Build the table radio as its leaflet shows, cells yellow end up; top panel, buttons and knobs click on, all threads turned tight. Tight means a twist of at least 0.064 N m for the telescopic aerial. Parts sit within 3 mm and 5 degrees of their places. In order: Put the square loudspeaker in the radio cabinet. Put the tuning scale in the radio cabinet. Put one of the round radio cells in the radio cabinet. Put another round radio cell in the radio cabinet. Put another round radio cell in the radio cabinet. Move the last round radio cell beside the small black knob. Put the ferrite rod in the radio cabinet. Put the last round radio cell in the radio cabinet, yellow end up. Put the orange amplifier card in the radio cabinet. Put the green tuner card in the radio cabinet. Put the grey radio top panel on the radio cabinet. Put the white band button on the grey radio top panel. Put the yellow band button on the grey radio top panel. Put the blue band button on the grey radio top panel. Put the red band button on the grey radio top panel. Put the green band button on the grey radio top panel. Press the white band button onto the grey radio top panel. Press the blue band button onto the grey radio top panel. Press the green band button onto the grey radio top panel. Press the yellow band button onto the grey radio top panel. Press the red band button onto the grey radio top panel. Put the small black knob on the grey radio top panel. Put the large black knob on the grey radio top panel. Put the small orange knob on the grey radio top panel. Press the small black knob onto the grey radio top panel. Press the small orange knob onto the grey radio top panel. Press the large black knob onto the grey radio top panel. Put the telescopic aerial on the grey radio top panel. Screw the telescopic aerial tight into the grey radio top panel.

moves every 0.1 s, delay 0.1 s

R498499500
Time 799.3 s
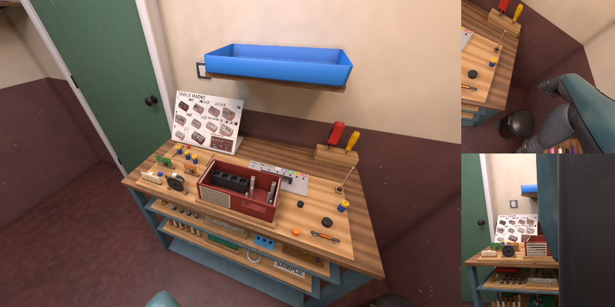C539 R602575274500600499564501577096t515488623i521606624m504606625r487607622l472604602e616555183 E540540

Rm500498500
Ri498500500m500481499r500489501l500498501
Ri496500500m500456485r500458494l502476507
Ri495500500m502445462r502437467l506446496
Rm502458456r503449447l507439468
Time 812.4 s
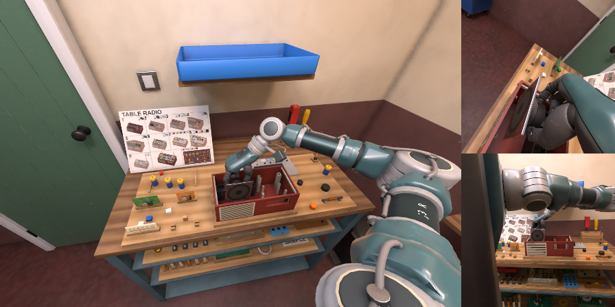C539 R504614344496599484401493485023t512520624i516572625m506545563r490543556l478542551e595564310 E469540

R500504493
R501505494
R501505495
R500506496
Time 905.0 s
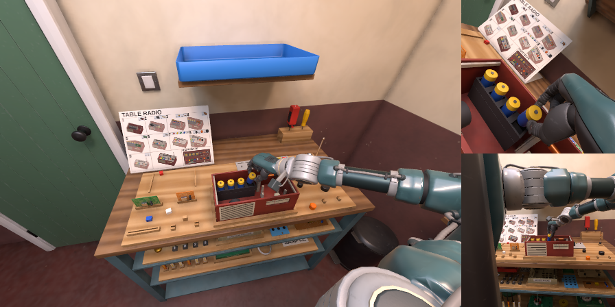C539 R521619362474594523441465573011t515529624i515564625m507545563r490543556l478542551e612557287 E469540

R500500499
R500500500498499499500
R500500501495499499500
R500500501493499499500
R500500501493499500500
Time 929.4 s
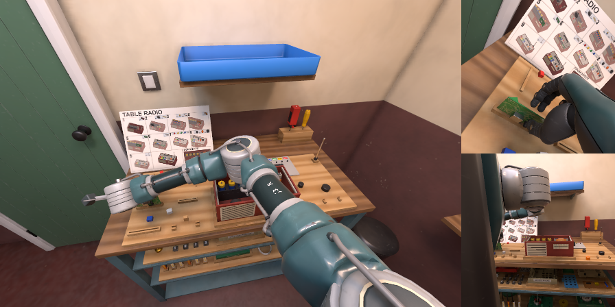C539 R422635347497599513482486597019t515530624i524564625m506563625r490540566l479539559e508571330 E469540

Rt500504500i500496500m500495500
Rt500503500i500496500m500495500
Rt500503500i500496500m500495500
Rt500503500i500496500m500495500
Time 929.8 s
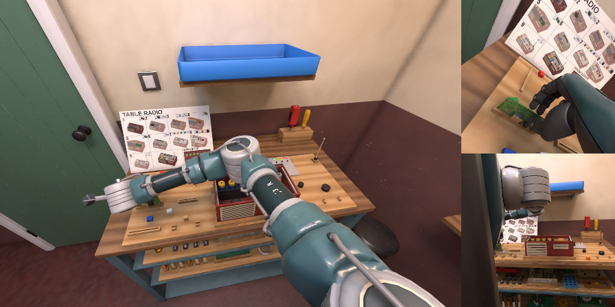C539 R422635347497599513483486597008t515535624i524558625m506557626r490540566l479539559e508571330 E469540

Rt500503500i500495500m500495500
Rt500503500i500495500m500495500
Rt500504500i500495500
Rt500499500i500499500m500499499
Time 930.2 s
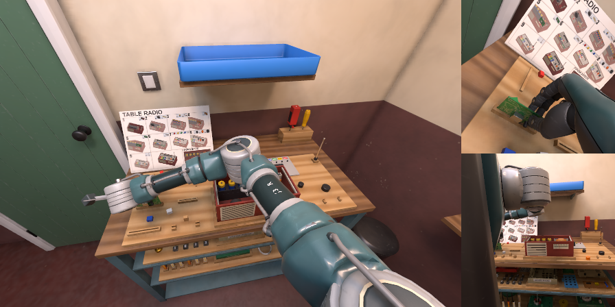C539 R422635347497599513483486597000t515537624i524553625m506552626r490540566l479539559e508571330 E469540

Rt502517494i498493497m499492495r500500499l500500499
Rt505533483i496485492m498484490r500500497l500500497
Rt507543473i495480488m498479486l501500497
Rm498479486r500500497
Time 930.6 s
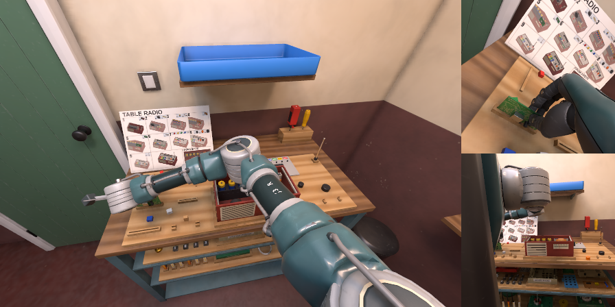C539 R422635347497599513482486597000t515540623i524551624m507551625r490540564l479539557e508571330 E469540

R500493498i494479489m497478486r500500497l501501497
R500481498m497477485
R501466499r500500497
R504454499500501499500i495478488r500500497l500500498e506475505
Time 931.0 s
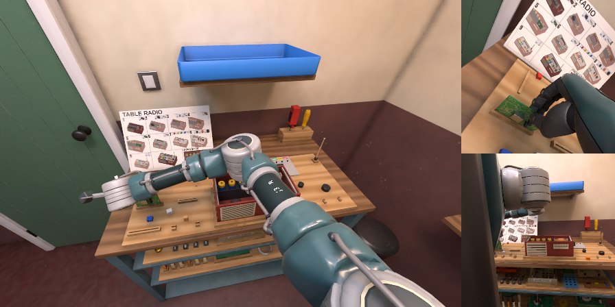C539 R422628347497599514482486597000t515541623i523551625m506551625r491540560l479540554e509568331 E469540

R512449499e511473506
R522450499500500499500e523472508
R534459500t506540475r499501498l500501499
R545470500499500499500
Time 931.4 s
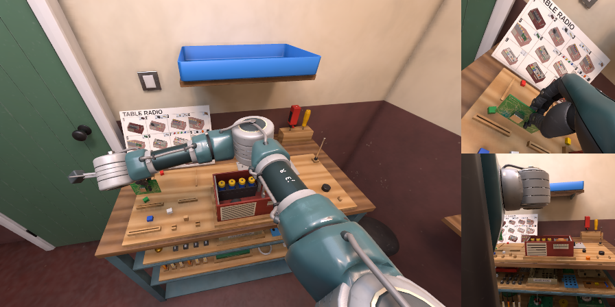C539 R431608348498599514483486597000t515541623i523551625m507550625r490540558l479540553e518556334 E469540

R551482500
R554491501r500501499l500501499e552493503
R555496500
R556497500499500498500
